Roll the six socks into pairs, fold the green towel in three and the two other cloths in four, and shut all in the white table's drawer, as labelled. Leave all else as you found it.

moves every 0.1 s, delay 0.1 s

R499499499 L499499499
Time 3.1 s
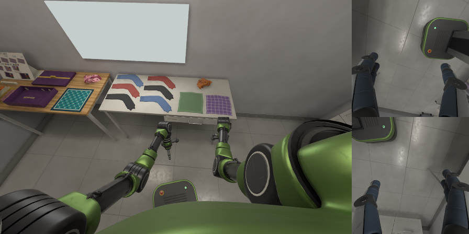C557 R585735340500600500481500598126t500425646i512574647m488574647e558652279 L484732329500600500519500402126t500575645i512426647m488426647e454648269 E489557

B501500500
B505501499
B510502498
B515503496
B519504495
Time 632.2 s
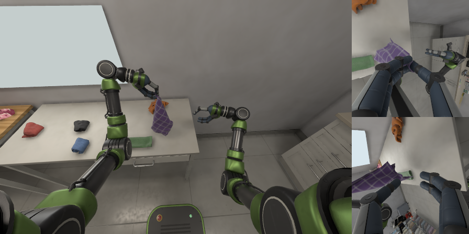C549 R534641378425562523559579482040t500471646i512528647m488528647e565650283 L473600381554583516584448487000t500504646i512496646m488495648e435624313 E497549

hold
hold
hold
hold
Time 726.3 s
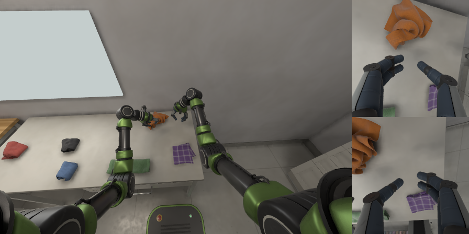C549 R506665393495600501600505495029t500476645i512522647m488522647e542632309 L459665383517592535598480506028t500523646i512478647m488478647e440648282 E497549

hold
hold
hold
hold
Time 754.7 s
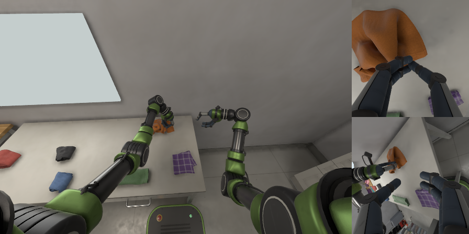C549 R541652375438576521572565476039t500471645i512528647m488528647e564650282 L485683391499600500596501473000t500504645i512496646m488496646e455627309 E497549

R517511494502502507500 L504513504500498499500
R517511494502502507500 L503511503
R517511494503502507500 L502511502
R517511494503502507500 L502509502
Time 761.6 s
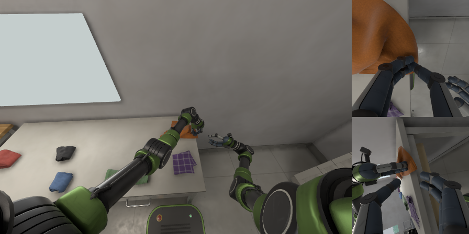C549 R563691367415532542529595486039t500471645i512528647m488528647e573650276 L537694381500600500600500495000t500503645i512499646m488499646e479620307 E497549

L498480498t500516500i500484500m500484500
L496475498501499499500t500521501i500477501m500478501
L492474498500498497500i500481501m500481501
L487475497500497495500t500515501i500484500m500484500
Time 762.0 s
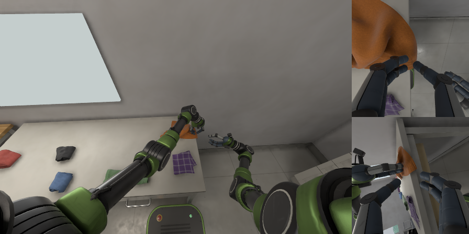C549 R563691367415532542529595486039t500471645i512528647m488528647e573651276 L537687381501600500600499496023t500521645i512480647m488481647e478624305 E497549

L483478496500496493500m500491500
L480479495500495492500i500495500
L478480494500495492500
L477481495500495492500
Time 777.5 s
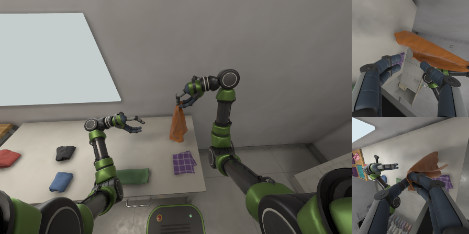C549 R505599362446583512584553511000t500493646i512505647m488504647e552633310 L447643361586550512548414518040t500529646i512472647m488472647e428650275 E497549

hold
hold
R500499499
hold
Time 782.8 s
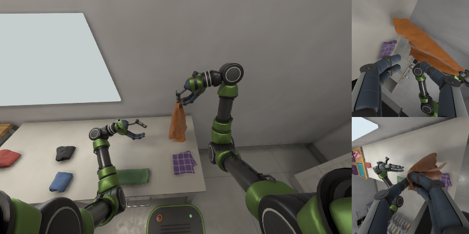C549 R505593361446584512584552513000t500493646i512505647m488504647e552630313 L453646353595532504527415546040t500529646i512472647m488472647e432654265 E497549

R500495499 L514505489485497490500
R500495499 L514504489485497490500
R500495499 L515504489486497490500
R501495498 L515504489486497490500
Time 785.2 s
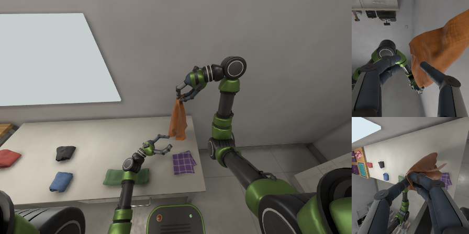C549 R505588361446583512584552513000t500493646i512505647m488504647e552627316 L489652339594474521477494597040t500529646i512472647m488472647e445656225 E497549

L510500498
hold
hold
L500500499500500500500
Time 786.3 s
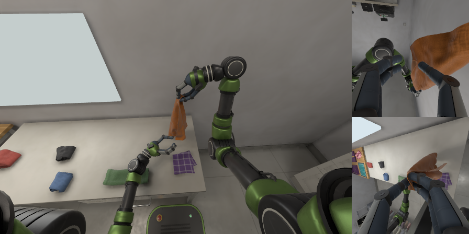C549 R505588361446583512584552513000t500493646i512505647m488504647e552627316 L495652340593472524475500597032t500525644i512475646m488475646e443656224 E497549

L513496504t500503501
L513495504
L513495504i500499500
hold
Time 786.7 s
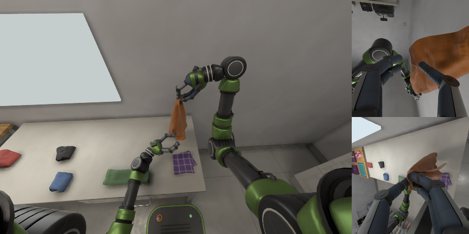C549 R505588361446583512584552513000t500493646i512505647m488504647e552627316 L499651341593472524475500597034t500526645i512475647m488475647e442656226 E497549

L505498501
hold
hold
hold
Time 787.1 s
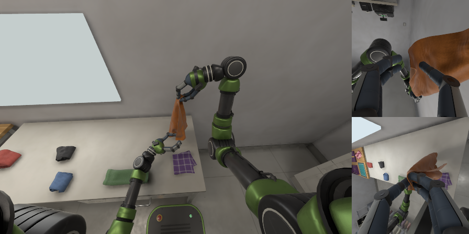C549 R505588361446583512584552513000t500493646i512505647m488504647e552627316 L502650342593472524475500597035t500527645i512474647m488474647e442657227 E497549

hold
hold
hold
L499499499
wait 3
Lt500496500i500504500m500505500
L500500499i500505500
Lt500496500i500505500m500506500
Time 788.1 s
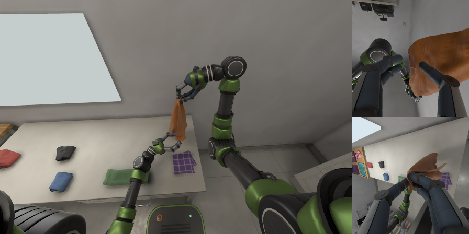C549 R505588361446583512584552513000t500493646i512505647m488504647e552627316 L502650342593472524475500597032t500525645i512476647m488476647e442657227 E497549

Lt500496500i500505500m500506500
Lt500496500i500505500m500506500
Lt500496500i500505500m500506500
Lt500496500i500505500m500506500
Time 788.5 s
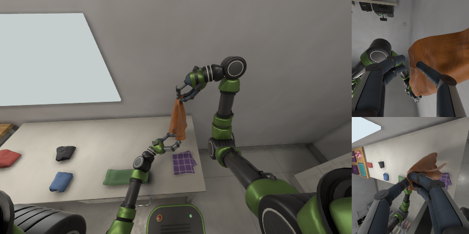C549 R505588361446583512584552513000t500493646i512505647m488504647e552627316 L502650342593472524475500597020t500520645i512482647m488484647e442657227 E497549

Lt500496500i500505500m500506500
Lt500496500i500505500m500506500
Lt500496500i500505500m500506500
Lt500496500i500505500m500506500
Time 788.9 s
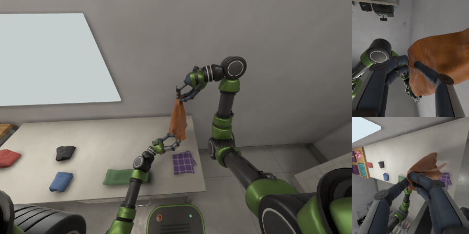C549 R505588361446583512584552513000t500493646i512505647m488504647e552627316 L502650342593472524475500597010t500516645i512487647m488490647e442657227 E497549

Lt500496500i500505500m500506499
Lt500496500i500505500m500506499
Lt500496500i500505500m500506500
Lt500496500i500505500
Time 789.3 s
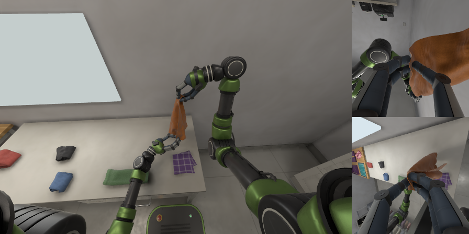C549 R505588361446583512584552513000t500493646i512505647m488504647e552627316 L502650342593472524475500597000t500511645i512493647m488497647e442657227 E497549

Lt500495500i500506500
Lt500495500i500505500
Lt500494500
Lt500496498i500504498m500505498
Lt500490495i500508496m500509495
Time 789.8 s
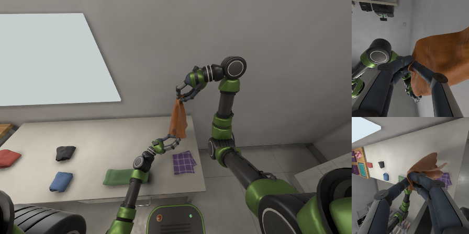C549 R505588361446583512584552513000t500493646i512505647m488504647e552627316 L502650342593472524475500597000t500509647i512496648m488496648e442657227 E497549

Lt500486493i500513494m500513494
Lt500484492i500513494m500513493
hold
Lt500485493
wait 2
R503498500500501500500 L498497500503502501500
R506497501499502500500 L496496502505503503500
R509496502498503499500 L494494503509505506500
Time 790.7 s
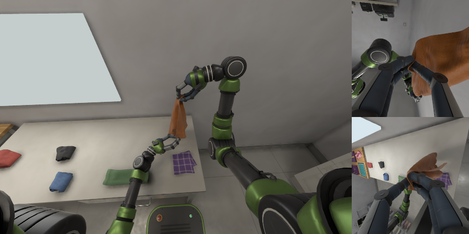C548 R506588361446584512584552512000t500493646i512505647m488504647e552627317 L501650343594473522477497597000t500508646i512498647m488498647e442657228 E497549

R510495502497504499500 L493494503511506508500
R511495502497504499500 L492493504513507509500
R511496502497505500500 L491492504513507509500
R512496502497505500500 L491491505513507509500
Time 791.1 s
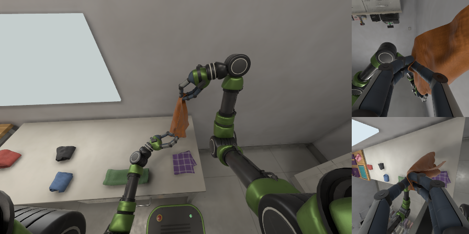C549 R509586362448584512585552507000t500493646i512505647m488504647e553625317 L499648344597478513483485597000t500508646i512499647m488498647e443657232 E497549

R513497502497505500500 L491491504513507510500
R514497503497504499500 L490490505512506511500
R514498503497504499500 L490490505512506511500
R514498503497505499500 L489489505512506511500
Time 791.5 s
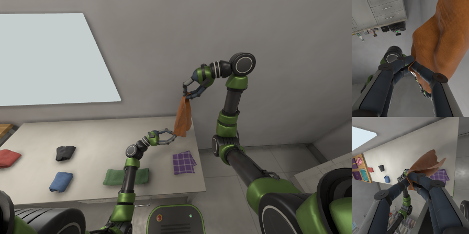C549 R513586363448585511585552500000t500493646i512505647m488504647e556625318 L496645345599489503493469595000t500508646i512499647m488498647e444658239 E497549

R514498502497505500500 L489489505512506511500
R514499502496505500500 L488488505512506512500
R514501501496505500500 L488488505511506512500
R515502502497505499500 L488487506511506513500
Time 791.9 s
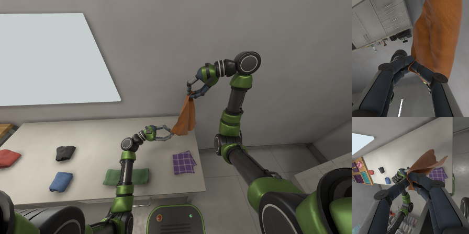C549 R519586364449586510585551493000t500493646i512505647m488504647e559624319 L492642347600503495506455589000t500508646i512499647m488498647e443657249 E497549

R515503501497505499500 L488488506510505513500
R514504501497505499500 L487487506511505513500
R513505501497505500500 L487487506510504513500
R513507501497505500500 L486486506510504514500
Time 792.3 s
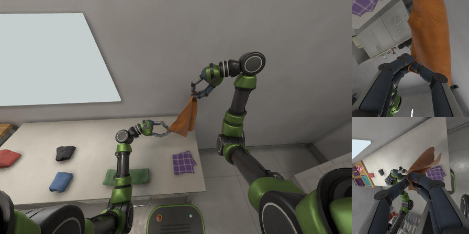C549 R523587365451586510585550486000t500493646i512505647m488504647e562624318 L488638349598519491518447583000t500508646i512499647m488498647e442656256 E497549

R513508500497505500500 L487486506510504514500
R512509500496505499500 L487486506510504514500
R511510499496505499500 L487486505509503515500
R509511499496505499500 L486486506508502515500
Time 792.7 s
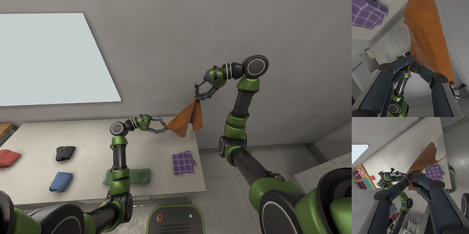C549 R528590366451587509584549479000t500493646i512505647m488504647e564626316 L483634352593536490531442575000t500508646i512499647m488498647e440655264 E497549

R508512499497505500500 L486486506508502515500
R507512499497505500500 L487487506508502515500
R506513499497505500500 L487486505508501516500
R505514498496505499500 L488486505507500516500
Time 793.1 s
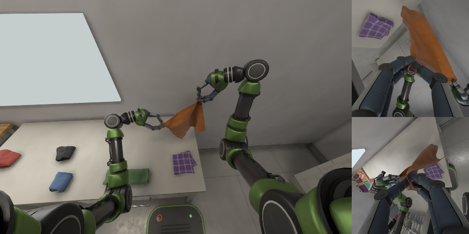C549 R530595366452587509583548472000t500493646i512505647m488504647e565629313 L479631354585552492542442569000t500508646i512499647m488498647e438652271 E497549

R504515498496506499500 L488486505507500516500
R503515497496506499500 L488487505507500516500
R502515498497506500500 L488487505506499517500
R500515497497505500500 L488488504506498517500
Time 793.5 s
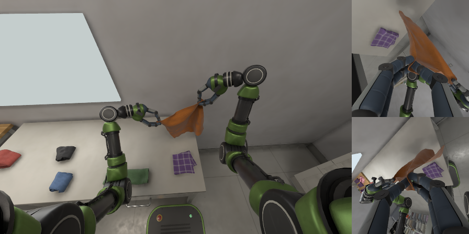C549 R531600365453588508581546465000t500493646i512505647m488504647e565632310 L474627356574567497553445565000t500508646i512499647m488498647e437650278 E497549

R499516497496506500500 L489487504505498517500
R498516497496506500500 L490488504505497516500
R497515497496506500500 L490488504504496516500
R496515497497506500500 L490489504504495516500
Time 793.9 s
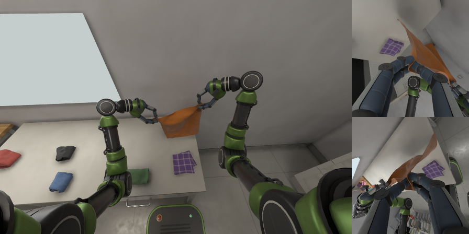C549 R531605365454588507579545457000t500493646i512505647m488504647e563636306 L470623358560580503560452564000t500508646i512499647m488498647e437647284 E497549

R495514497497506499500 L490489504504495516500
R495514497497506499500 L491489503503495516500
R494513497496506500500 L492490503503494516500
R494513498496506500500 L493491503502493516500
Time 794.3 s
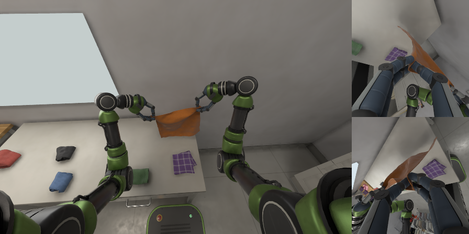C549 R529610364455589507576543451000t500493646i512505647m488504647e562638304 L467621359546588509564460566000t500508646i512499647m488498647e437645288 E497549

R494512498496506500500 L493491503502492515500
R494511498497506500500 L494492502501492514500
R494510497497505500500 L494492502501492513500
R493509497497504500500 L494493502501493511500
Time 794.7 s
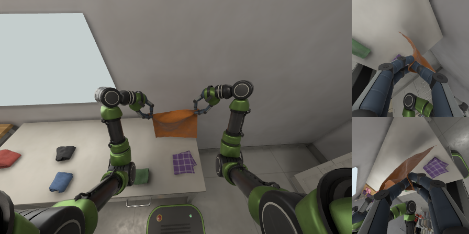C549 R527614364455589506572540444000t500493646i512505647m488504647e560640300 L465618361529595514564470571000t500508646i512499647m488498647e440642292 E497549

R494508497498503500500 L494494502501495508500
R496506498499502500500
hold
R499500499
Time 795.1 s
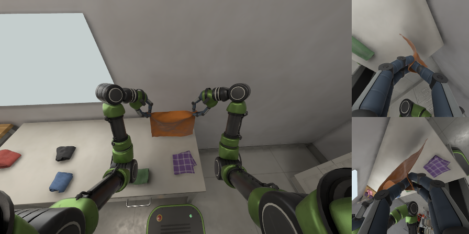C549 R526617364455589505570539441000t500493646i512505647m488504647e559642298 L463617362520597516562475574000t500508646i512499647m488498647e442641295 E497549

hold
L500499499
hold
hold
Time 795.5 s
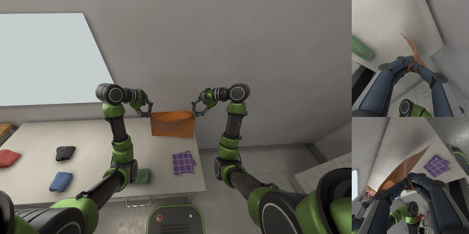C549 R526617364455589506570539441000t500493646i512505647m488504647e559642298 L463617362520597516562475574000t500508646i512499647m488498647e442641295 E497549

hold
hold
hold
hold
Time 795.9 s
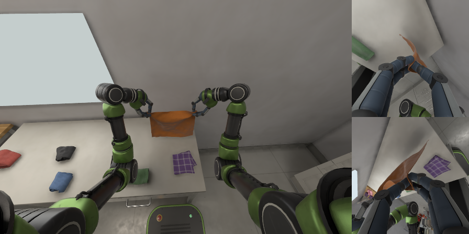C549 R526617364455589506570539441000t500493646i512505647m488504647e559642298 L463617362520597516562475574000t500508646i512499647m488498647e442641295 E497549

hold
hold
hold
hold
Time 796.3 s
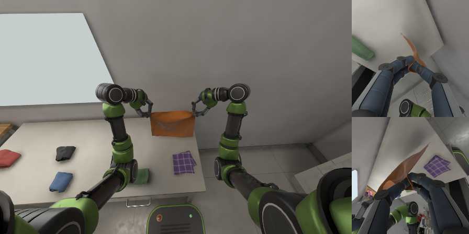C549 R526617364455589506570539441000t500493646i512505647m488504647e559642298 L463617362520597516562475574000t500508646i512499647m488498647e442641295 E497549

hold
hold
hold
hold
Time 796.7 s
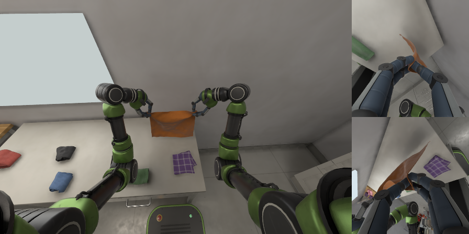C549 R526617364455589506570539441000t500493646i512505647m488504647e559642298 L463617362520597516562475574000t500508646i512499647m488498647e442641295 E497549

hold
R500500494 L499500494
R501502488501500499500 L499502488500501501500
R503505481502499498500 L498504481501502501500
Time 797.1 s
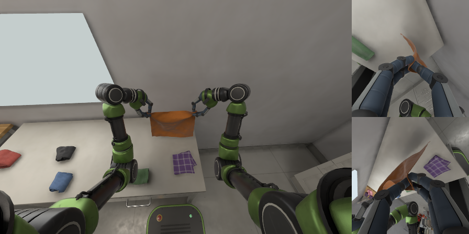C549 R526617362455589506570539441000t500493646i512505647m488504647e559643297 L463617361520597516563475574000t500508646i512499647m488498647e442641294 E497549

R503507477503499498500 L498507477
R503510476502499498500 L498510476501502501500
R503512476 L498513476
R502515478500500499500 L499515478
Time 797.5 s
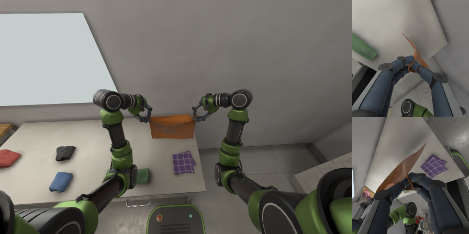C549 R527619356457590508572539442000t500493646i512505647m488504647e559646292 L462619355519597517564475572000t500508646i512499647m488498647e442644290 E497549

R501517480 L499517480499500501500
R501520483499501499500 L500520483498499501500
R500521488498502498500 L500521488498498501500
R500521498497502498500 L500521498498498501500
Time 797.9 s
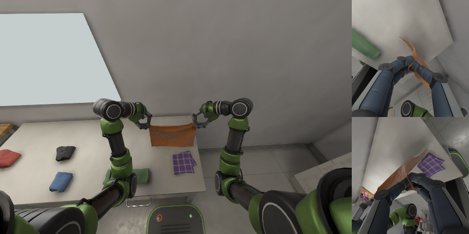C549 R527626350458591507572538441000t500493646i512505647m488504647e558650283 L462626348518597515564476573000t500508646i512499647m488498647e442649281 E497549

R499519508497502498500 L500519508498498501500
R500517517 L500517517
R499515521498501499500 L499515521498498500500
R499514522498501499500 L499513522499498500500
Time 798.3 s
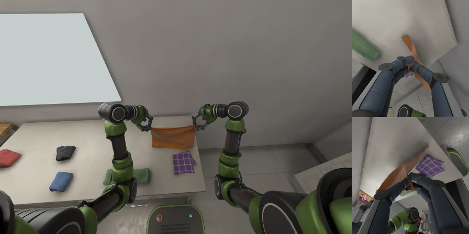C548 R527632353460591506571535439000t500493646i512505647m488504647e557651281 L462632351517598514563478575000t500508646i512499647m488498647e443650278 E497549

R499513521498501499500 L499513521499498500500
R499513521499502499500 L500513521499498501500
R500513521499502499500 L500514521
R500513521499502499500 L500513522499498501500
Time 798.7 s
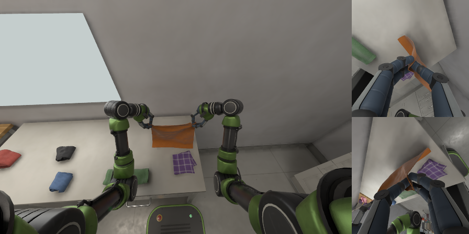C549 R527637360461592504571533437000t500493646i512505647m488503647e557650284 L462637359517598512561480576000t500508646i512499647m488498647e443649280 E497549

R500513522499501499500 L499513522
R499513522498501499500 L499513522499498500500
R499514522499501499500 L499514521499498500500
R499514521498502499500 L499514521499498500500
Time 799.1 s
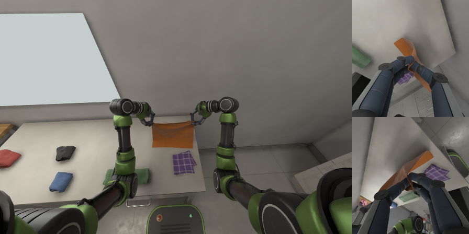C549 R527642369462592502570530436000t500493646i512505647m488503647e557648288 L461642367516598511560482578000t500508646i512499647m488498647e443648283 E497549

R499514521 L499514521499498501500
R499513521499502499500 L499513521
R499514521498502499500 L500514521499498501500
R499514521 L499514521
